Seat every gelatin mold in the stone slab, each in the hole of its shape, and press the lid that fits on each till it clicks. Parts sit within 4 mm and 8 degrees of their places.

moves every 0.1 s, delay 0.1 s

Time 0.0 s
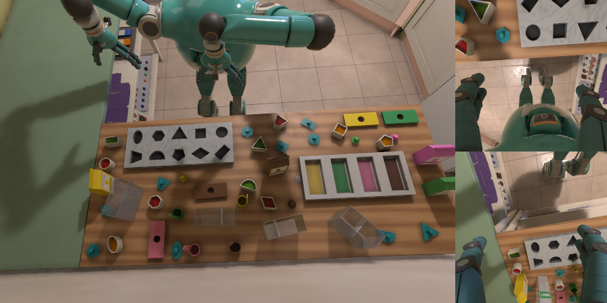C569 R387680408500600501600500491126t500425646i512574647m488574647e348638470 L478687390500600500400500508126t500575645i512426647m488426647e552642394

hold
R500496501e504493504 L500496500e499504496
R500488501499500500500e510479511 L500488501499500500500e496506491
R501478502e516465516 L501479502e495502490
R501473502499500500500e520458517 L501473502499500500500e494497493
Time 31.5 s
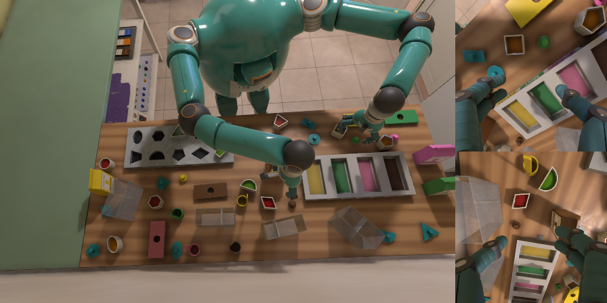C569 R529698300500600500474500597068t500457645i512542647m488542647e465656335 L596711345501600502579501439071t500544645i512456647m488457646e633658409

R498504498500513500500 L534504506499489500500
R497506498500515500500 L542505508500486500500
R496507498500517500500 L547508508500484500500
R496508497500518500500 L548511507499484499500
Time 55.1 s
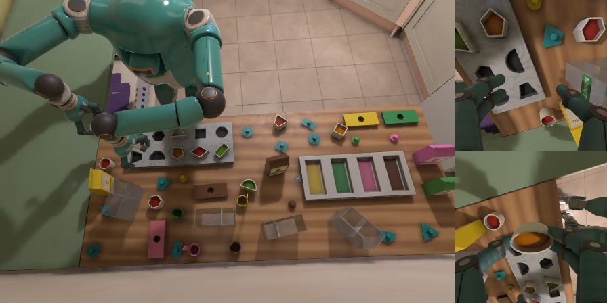C569 R361706361500600500518500598051t500465645i512532647m488533646e297661397 L402711332500600500463500407073t500545645i512456646m488456647e474662352

hold
R504502500500499500500 L503500496500501500500
R509504501500497500500 L507499492500503500500
R515507502500496500500 L512499485500505500500
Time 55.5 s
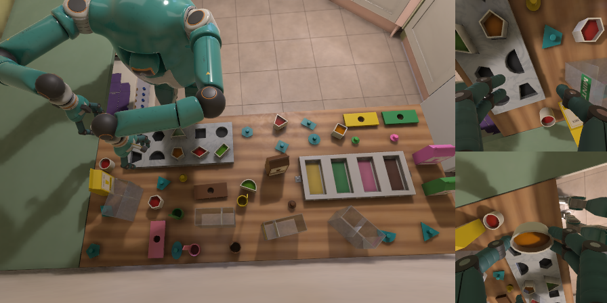C569 R362706361500600500517500598051t500465645i512532647m488533646e297661397 L403711331500600500462500408073t500545645i512456646m488456647e474662352

R521510502500494500500 L516499478500507500500
R528515502500492500500 L518500469500510500500
R532519502500492500500 L518503462500512500500
R534523502500492499500 L514509457500514500500
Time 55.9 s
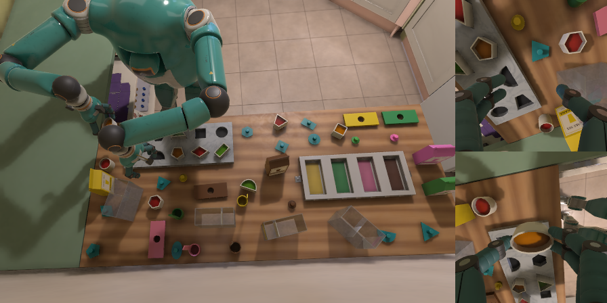C569 R373713363500600500506500600051t500465645i512532647m488533646e305665391 L411711318500600500448500414073t500545645i512456646m488456647e477662352

R532525502500493499500 L508514454500515500500
R524525501500495500500 L502520456500515500500
R517523501499497500500 L499524460500514500500
R509519501 L498525471500511500500
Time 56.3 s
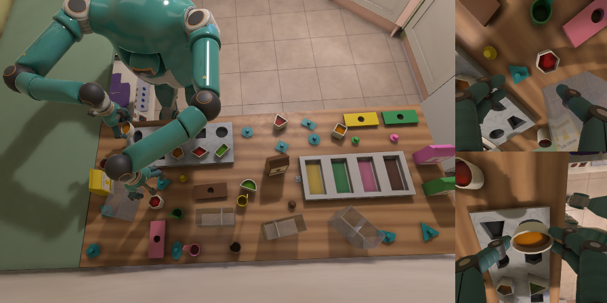C569 R384722363500600500499500600051t500465645i512532647m488533646e312669386 L413718301500600501433501426073t500545645i512456646m488456647e471665351

R503513501500499499500 L498525481499508500500
R501506500 L499521490
R500502500 L499515496499502500500
L500507499
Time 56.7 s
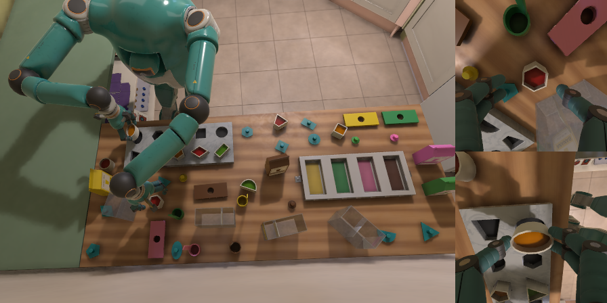C569 R385727364501600500497500600051t500465645i512532647m488533646e314673386 L413727294500600501426501432073t500545645i512456646m488456647e461670351

L499503500
hold
hold
R501503499 L499504498t500496500i500504500m500504500
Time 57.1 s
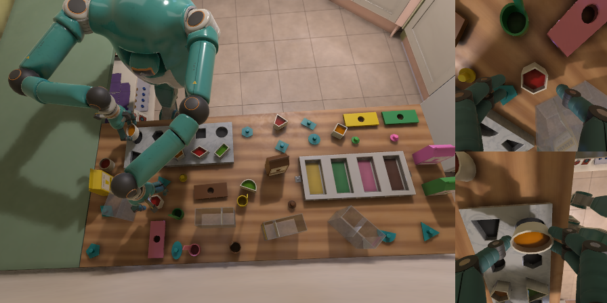C569 R385727364501600500497500600051t500465645i512532647m488533646e314673386 L412729294500600500426500433073t500545645i512456646m488456647e461671351

R501507497500500501500 L497508497t500495500i500505500m500505500
R501510497 L497512498t500495500i500505500m500505500
R501510499 L498513498t500495500i500505500m500505500
R500509500 L499513499t500495500i500505500m500505500
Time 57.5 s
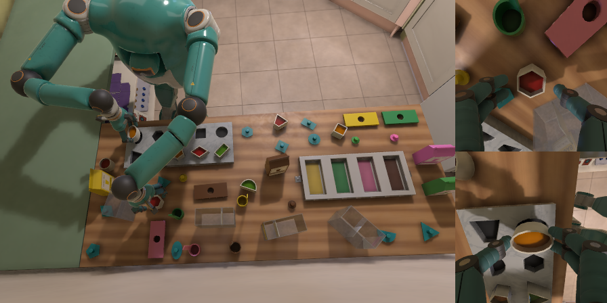C569 R386730363500600500497500600051t500465645i512532647m488533646e314674385 L412732293500600500426500433064t500541645i512460646m488460647e459673351

R500508500 L499511500t500495500i500505500m500505500
R500509500 L500507500t500495500i500505500m500505500
R500510500 L500504500t500495500i500505500m500505500
R500510500 Lt500495500i500505500m500505500
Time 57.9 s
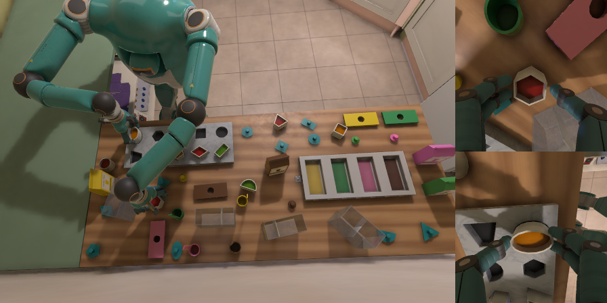C569 R386734363500600500497500600051t500465645i512532647m488533646e314677385 L411736293500600500426500433053t500535645i512465647m488465647e458675351

R500509500 Lt500495500i500505500m500505500
R500506500 Lt500495500i500505500m500505500
Lt500495500i500505500m500505500
Lt500499500i500501500m500501500
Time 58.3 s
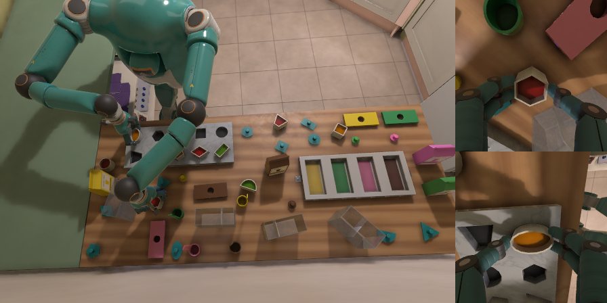C569 R386737363500600500497500600051t500465645i512532647m488533646e315678386 L411737293500600500426500433043t500530646i512470647m488470647e458675351

Lt500493498i500504499m500505499
Rt500512498i500491498m500490498 L500499500t500487497i500509498m500509498
Rt500504500i500497500m500497500 L500495500t500484495i500512497m500512497
R500500500t500499500i500501500m500501500 L501488500m500512497
Rt500498500i500502500m500502500 L501479502t500484496i500513497m500514497
R500500500t500497500i500503500m500503500 L501473505t500485496
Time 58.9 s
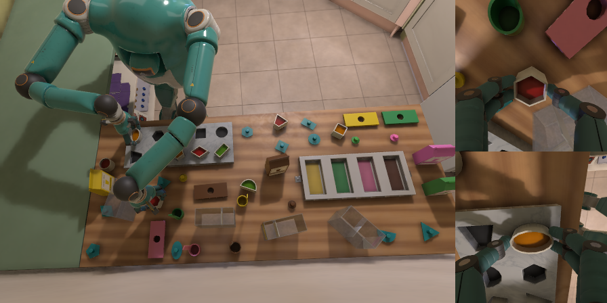C569 R386737363501600500497500600054t500463645i512533647m488535647e315678386 L411733293500600500426500433041t500528645i512471647m488471647e458674351

R500499500t500496500i500504500m500504500 L502470515499501500500
R500498500t500491500i500511500m500509500 L504469527
R500493501t500494500i500509500 L506470538500502500500
R500488501 L505474546501503500500
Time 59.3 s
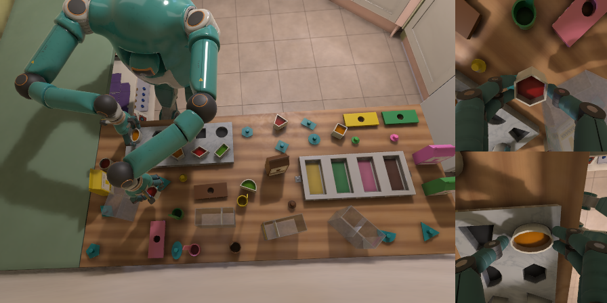C569 R386736363501600500497500600066t500457645i512540647m488541647e314678386 L412720301500600499425499434040t500529645i512471647m488471647e467668351

R497482500500501500500m500502500 L503480551501504500500
R493478500500503500500 L500486554502505500500
R483478501500507500500 L498491555502505500500
R473480501500511500500 L496495556502505500500
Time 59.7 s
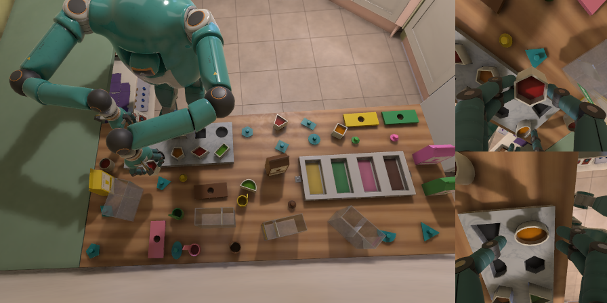C569 R384728363501600500501500600072t500455645i512544647m488544647e313674386 L413713324500600500421500439040t500529645i512471647m488471647e481663353

R466482497500515500500 L494499556501505500500
R464485492500517500500 L494505555501505500500
R468487485500519500500 L494512553
R474488479501520501500 L495517548501502500500
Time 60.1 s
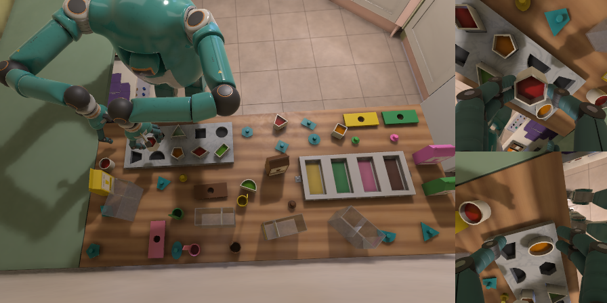C569 R369721360501600500523500597072t500455645i512544647m488544647e303670392 L411714347500600500417500445040t500529645i512471647m488471647e485663354

R480490473500520501500 L496521539501502500500
R484493470500519500500 L497523528501502500500
R486499468500519500500 L498520517e496508499
R488504468500519501500 L499515508
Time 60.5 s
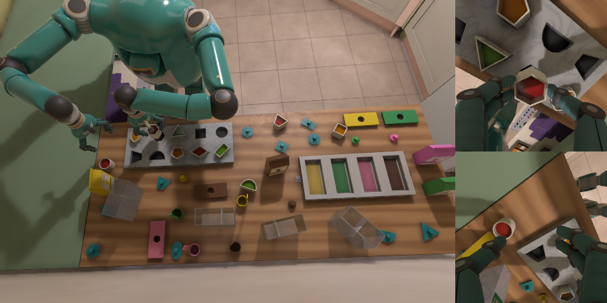C569 R361717348500600500551500586072t500455645i512544647m488544647e302667393 L409723362501600500415501447040t500529645i512471647m488471647e483667353

R491509471499519501500 L500508502
R493514476499518500500 L500503500501500500500
R495518481500516500500 L500500500
R496520485500513500500
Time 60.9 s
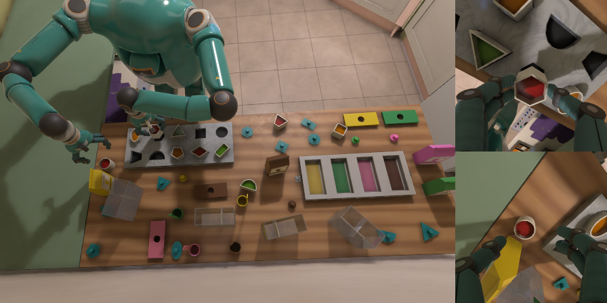C569 R358722337500600500572500569072t500455645i512544647m488544647e306669390 L409726364501600501415501447040t500529645i512471647m488471647e483669353

R498519491499508500500
R499515496499503500500
R500508499
R500503500
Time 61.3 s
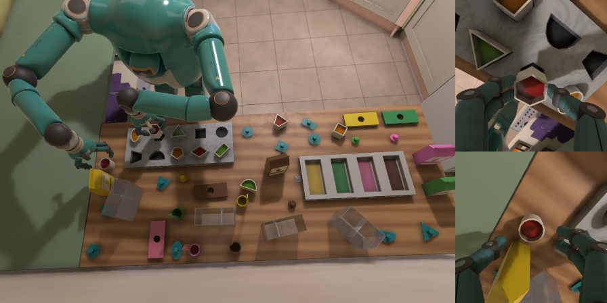C569 R357729333500600500579500562072t500455645i512544647m488544647e308673389 L409726364501600501415501447040t500529645i512471647m488471647e483669353

hold
hold
R500505500500501500500t500504500i500496500m500496500 L499503500500500499500
R499510500t500505500i500495500m500495500 L498506500
R499515500t500505500i500495500m500495500 L498508500
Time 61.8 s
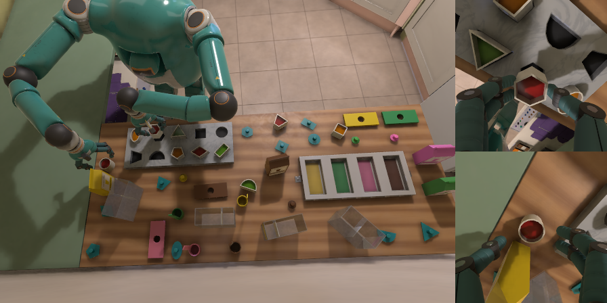C569 R357730333500600500579500561071t500456645i512544647m488544647e308673389 L409726364501600501415502447040t500529645i512471647m488471647e483669353

R499515499t500505500i500495500m500495500 L499509500
R500514500t500505500i500495500m500495500 L500509500
R500512500t500505500i500495500m500495500 L500509500
R500509500t500505500i500495500m500495500 L500509500
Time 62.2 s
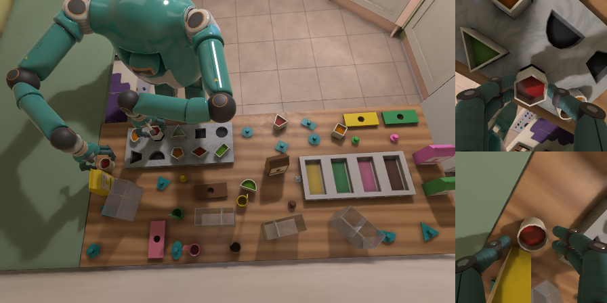C569 R357736333500600500579500561058t500462645i512538647m488537647e308677389 L408730363502600502415502447040t500529645i512471647m488471647e482671353

R500505500t500505500i500495500m500495500 L500510500
Rt500505500i500495500m500495500 L500510500
Rt500505500i500495500m500495500 L500509500
Rt500505500i500495500m500495500 L500505500
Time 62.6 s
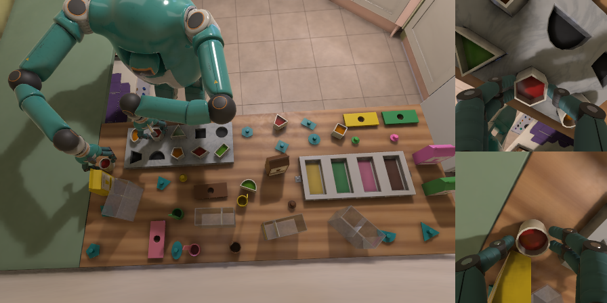C569 R357739333500600500579500561047t500468645i512532647m488532647e308678389 L408734363502600501415502447040t500529645i512471647m488471647e482674353

Rt500501500i500495500m500499500 L500502500
Ri500498500
Rt500506499i500496499m500495499
Rt500513497i500492498m500491498 Lt500488497i500510498m500510498
R500496500t500517495i500489497m500487497 L500500500t500496499i500503499m500503499
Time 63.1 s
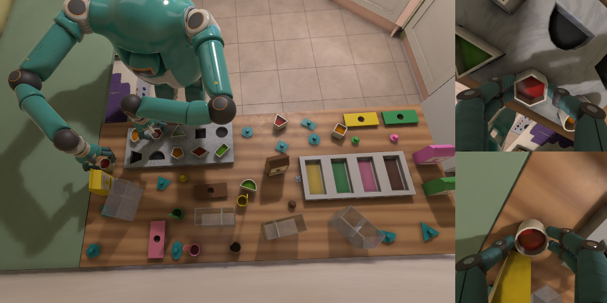C569 R357739333500600500579500561042t500470646i512528647m488530647e308678389 L408735363501600501415502447040t500529645i512471647m488471647e482675353

R500490500i500489497 L500499500t500501500i500499500m500499500
R501481501t500516495i500487497m500487497 Lt500502500i500498500m500498500
R501475503 L500499500t500503500i500497500m500497500
R504471510 Lt500504500i500496500m500496500
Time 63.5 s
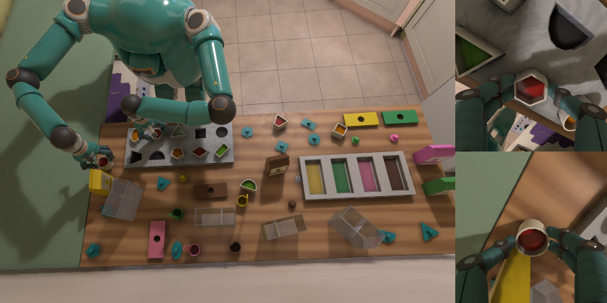C569 R357733334500600500579500561040t500472645i512528647m488530647e308676389 L408735363502600502415502447045t500531645i512469647m488469647e482674353

R507470518500499500500 L500498500t500512500i500489500m500489500
R511470528 L500494500t500512500i500489500m500489500
R513472536501499500500 L500489500500501500500
R515474540501498500500e491483508 L501482499500502500500i500496500
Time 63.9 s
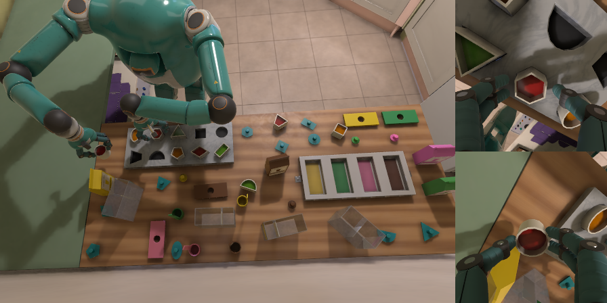C569 R361720343500600499579501562040t500472645i512528647m488529647e305670391 L408733363501600501415502447065t500542646i512459647m488459647e482674353

R516477542 L504476498500503499500
R516480542500498500500 L509473494500507499500
R515484540501498500500 L513475491500512500500
R513486533501498500500 L518478487500515500500
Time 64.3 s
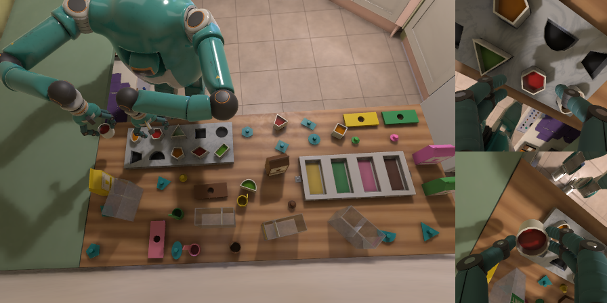C569 R366711361500600499577501564040t500472645i512528647m488529647e301663394 L411723362502600501411503454070t500544645i512457647m488457647e484668353

R512488527501498500500 L521481485500517500500
R508492520501498500500 L525484482500518500500
R505495513 L527486481500518500500
R503497507 L529489480500518500500
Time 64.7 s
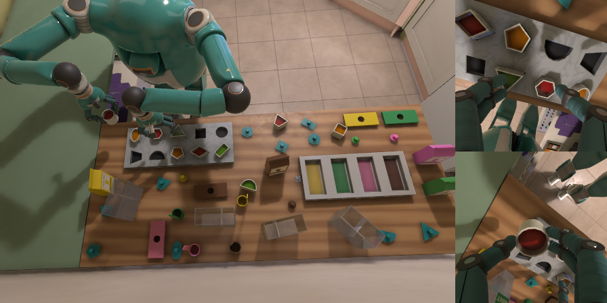C569 R370707372499600500575501566040t500472645i512528647m488529647e301660395 L420715355502600500402502478070t500544645i512457647m488457647e493664356

L529491479500518499500
L529494479500518499500
L528495479500518500500
L528496480500517500500
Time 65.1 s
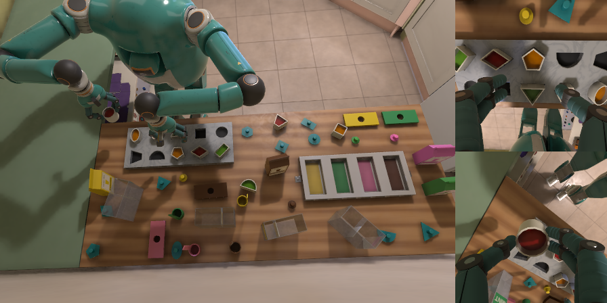C569 R371706373500600500575500566040t500472645i512528647m488529647e301660395 L433712347502600500400502504070t500544645i512457647m488457647e504662361

L527497481500516499500
L523498484500514499500
L518499487500512500500
L513499491500509500500
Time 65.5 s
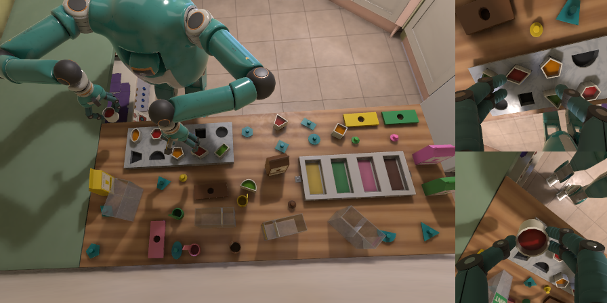C569 R371706373500600500575500566040t500472645i512528647m488529647e301660395 L444711339503600500404503526070t500544645i512457647m488457647e511661366

L509499494500506500500
hold
L501500499
hold
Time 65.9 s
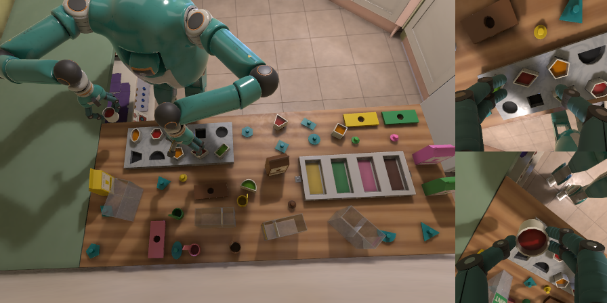C569 R371706373500600500575500566040t500472645i512528647m488529647e301660395 L447710337502600499406502534070t500544645i512457647m488457647e514661368

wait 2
B500503503
B500507508
B500512514
B500516520
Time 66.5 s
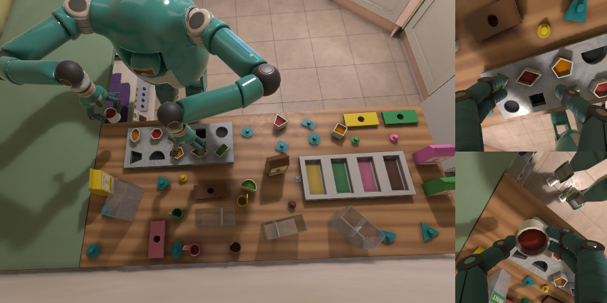C569 R374706372500600500574500567040t500472645i512528647m488529647e303660393 L450710337503600499405503532070t500544645i512457647m488457647e516661369

B500521525
B500525529
B499529533
B499532537
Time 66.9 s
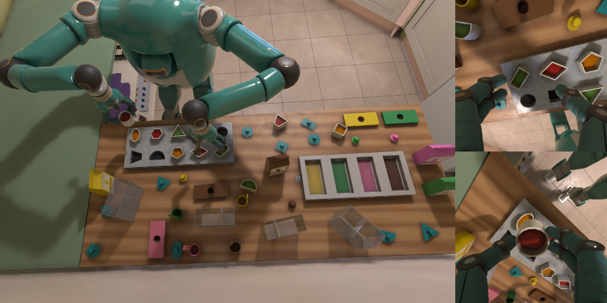C569 R390706367500600500568500573040t500472645i512528647m488529647e316660384 L469710339503600500403503525070t500544645i512457647m488457647e531661375

R501499500 B499534540
B499535543
B499537544
L500500500 B499537544
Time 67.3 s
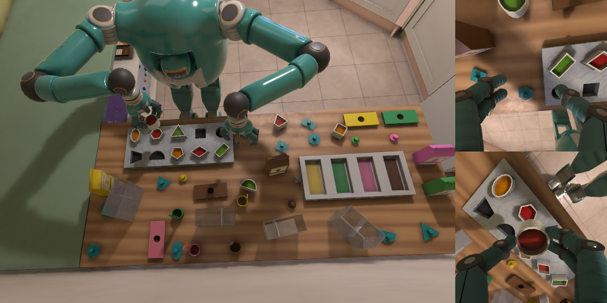C569 R416706363500600500559500581040t500472645i512528647m488529647e340660371 L498710344502600500401502512070t500544645i512457647m488457647e554661387

B499537544
B499537544
B499536542
B499533539
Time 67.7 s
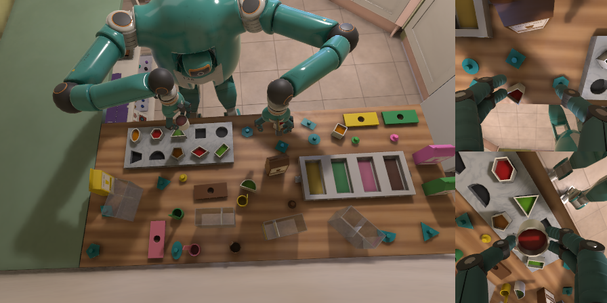C569 R445706362499600500548500588040t500472645i512528647m488529647e368660359 L528710354502600500400502499070t500544645i512457647m488457647e578661404

B499530536
B499527532
B499524528
B500520523
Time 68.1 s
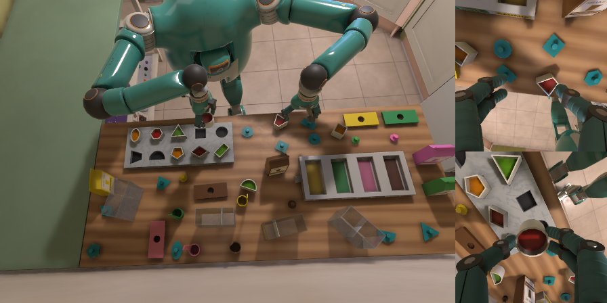C569 R467706364499600500538500592040t500472645i512528647m488529647e392660353 L551710365502600500401502489070t500544645i512457647m488457647e596661421

B500515518
B500510513
B500505507
hold
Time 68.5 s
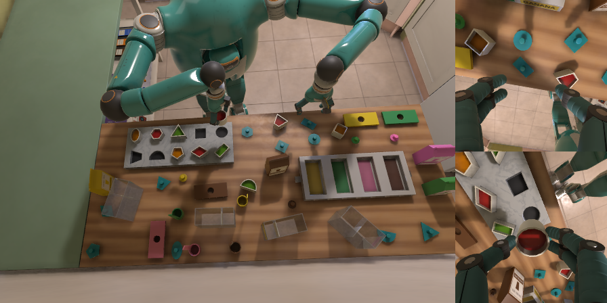C569 R478706366499600500534500594040t500472645i512528647m488529647e406660351 L562710371502600501401502484070t500544645i512457647m488457647e605661431

hold
R498505500 L502500499500502500500
R498512500 L507501498500504500500
R497522500500501500500 L512502497500506500500
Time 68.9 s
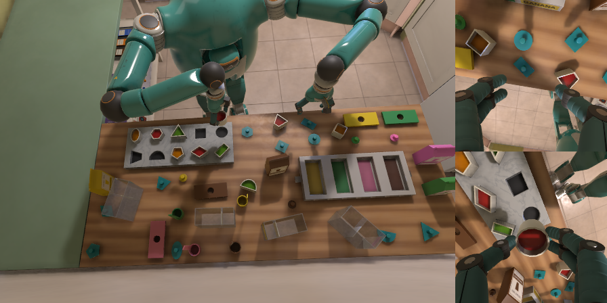C569 R477707365500600500534500594040t500472645i512528647m488529647e406660351 L562710371502600501401502486070t500544645i512457647m488457647e605661431

R496530499 L516502496500509500500
R495534498499501499500 L522503494500513501500
R496533498 L527504493500515501500
R498527499 L530506492500517501500
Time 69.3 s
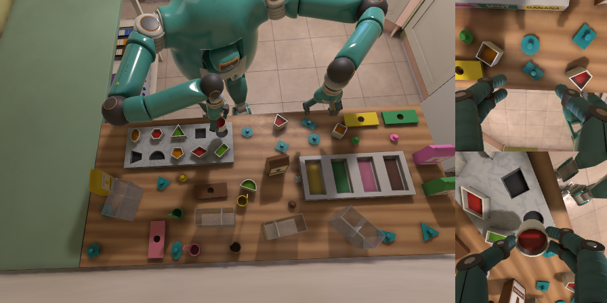C569 R475720365500600499535501594040t500472645i512528647m488529647e403667351 L570711369502600500400502501070t500544645i512457647m488457647e606662433

R500518499 L531508491500518500500
R500509500 L532510491500518500500
R500503500 L531513491500518500500
L528515492500518501500
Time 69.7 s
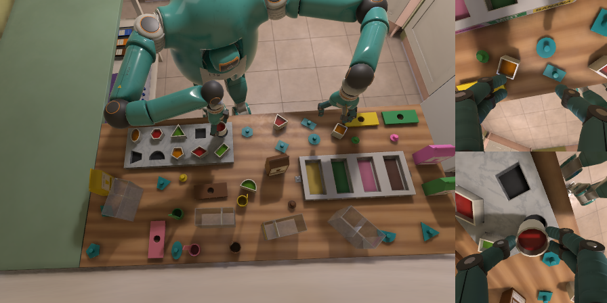C569 R475727365500600499535501594040t500472645i512528647m488529647e402672351 L584715365501600500404501527070t500544645i512457647m488457647e608663436

L524517493500517501500
L520519494500515500500
L515521495500512500500
L509518497500507500500
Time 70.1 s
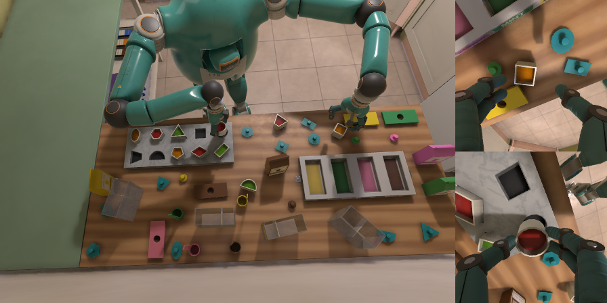C569 R475727365500600499535501594040t500472645i512528647m488529647e402672351 L594723362500600500413500549070t500544645i512457647m488457647e608666436

L505515499499503500500
L501508500
hold
hold
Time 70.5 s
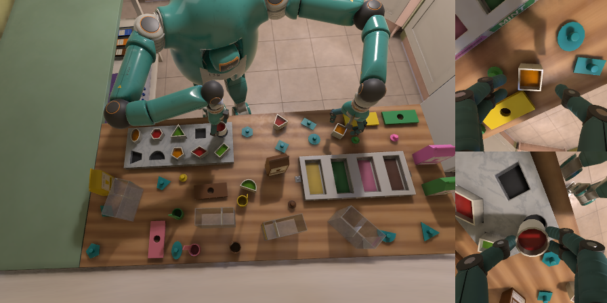C569 R475727365500600499535501594040t500472645i512528647m488529647e402672351 L595728362500600499415500553070t500544645i512457647m488457647e608669437

hold
R501503501501500501500 L500505499501500500500t500496500i500504500m500504500
R502506503 L500510499t500495500i500505500m500505500
R502509503 L500514499t500495500
R501509502 L501515500500501499500t500495500i500505500m500505500
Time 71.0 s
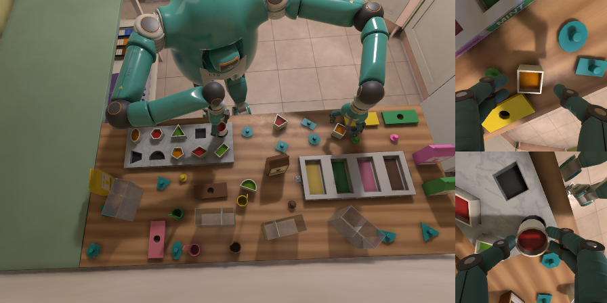C569 R476729365499600500535500594040t500472645i512528647m488529647e403673351 L595731362500600500415500553063t500540645i512460647m488460647e608670436

R500509501 L501514500t500495500i500505500m500505500
R500508500 L500512500500500500500t500495500i500505500m500505500
R500509500 L500508500t500495500i500505500m500505500
R500510500 L500505500t500495500i500505500m500505500
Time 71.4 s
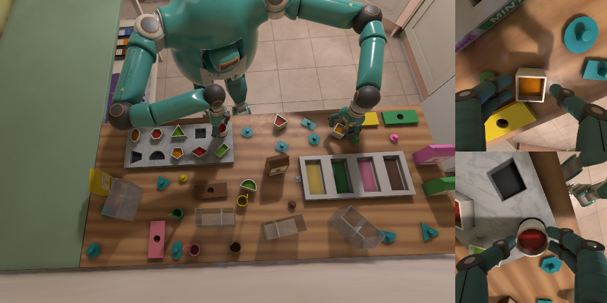C569 R476733366499600500535500594040t500472645i512528647m488529647e403675351 L596736361500600500416500554052t500535646i512466647m488465647e608672435

R499510500 Lt500495500i500505500m500505500
R499509500 Lt500495500i500505500m500506500
R500506500 Lt500495500i500506500m500506500
Lt500495500i500506500m500506500
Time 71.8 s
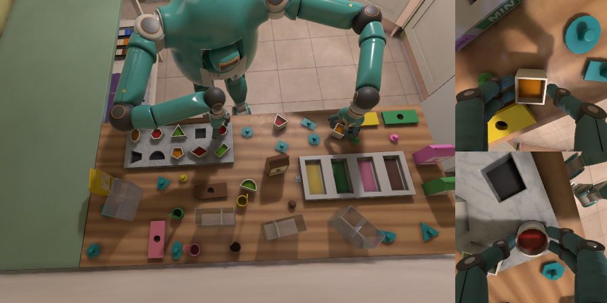C569 R476737366499600500535500594040t500472645i512528647m488529646e403678351 L596737361500600500415500553041t500529646i512471647m488471647e608673435

Lt500499500i500501500m500502500
Lt500493498i500504498m500505498
Lt500487496i500509497m500509497
R500501500 Lt500483494i500512496m500512496
Lt500484495i500511497
L501500501i500512497m500512497
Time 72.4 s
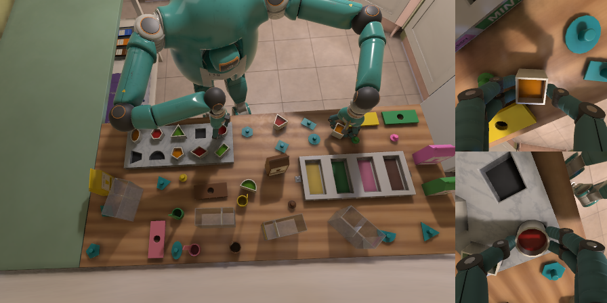C569 R476737366500600500535500594040t500472645i512528647m488529646e403678351 L596737361500600500415500553037t500527645i512473646m488473647e608673435

hold
hold
hold
Rt500508499i500493499m500493499 L500494499
R500500500t500499500i500499500m500499500 L500488500
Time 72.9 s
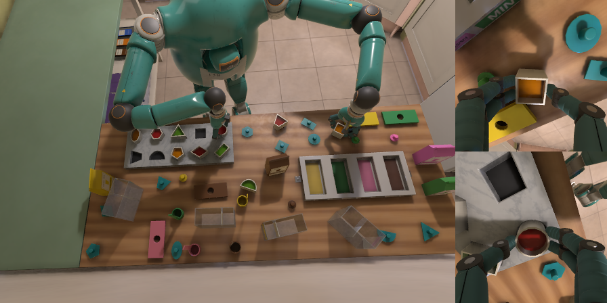C569 R476737366500600500535500594040t500472645i512528647m488529646e403678351 L596737362500600500416500554037t500527645i512473646m488473646e608673436

Rt500499500i500502500m500502500 L498483500
R500500500t500498500i500503500m500503500 L495482500
R500499500t500497500i500504500m500504500 L486482500500498500500
R500498500t500492500i500508500m500508500 L475484501500497500500
